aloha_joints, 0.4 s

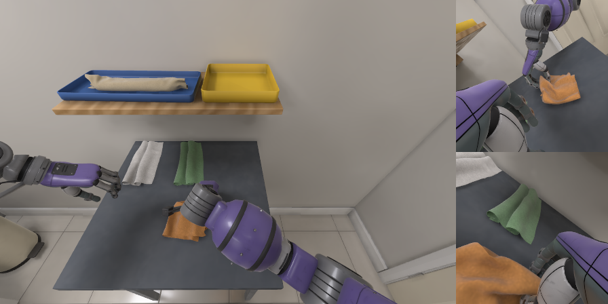R joints 51 4 -59 97 -7 -87 58, 459 73 23, 0 0 -100, 100 1 0, 21, tips 16 32 123, 21 66 124, 4 71 125, -13 67 122. L joints 35 71 -15 94 114 -69 -78, 428 341 132, 10 -13 -99, -25 96 -15, 34, tips 15 -22 124, 21 -71 126, 4 -71 125, -13 -72 121. Torso joints 435. Base. Head 0 45. Camera 166 0 561, 71 0 -70, 0 -100 0
[0.607, 1.238, -0.255, 1.638, 1.993, -1.196, -1.362, 0.35, 0.015, -0.022, 0.124, 0.021, -0.071, 0.126, 0.004, -0.071, 0.125, -0.013, -0.072, 0.121, 0.896, 0.071, -1.022, 1.689, -0.126, -1.522, 1.021, 0.22, 0.016, 0.032, 0.123, 0.021, 0.066, 0.124, 0.004, 0.071, 0.125, -0.013, 0.067, 0.122, 0.435, 0.000, 0.000, 0.000, -0.001, 0.780]

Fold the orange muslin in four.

[0.607, 1.238, -0.255, 1.638, 1.993, -1.196, -1.362, 0.35, 0.015, -0.023, 0.124, 0.021, -0.071, 0.126, 0.004, -0.071, 0.125, -0.013, -0.072, 0.121, 0.896, 0.072, -1.022, 1.688, -0.126, -1.522, 1.021, 0.07, 0.016, 0.043, 0.120, 0.021, 0.059, 0.123, 0.004, 0.065, 0.124, -0.013, 0.064, 0.122, 0.435, 0.000, 0.000, 0.000, -0.001, 0.779]
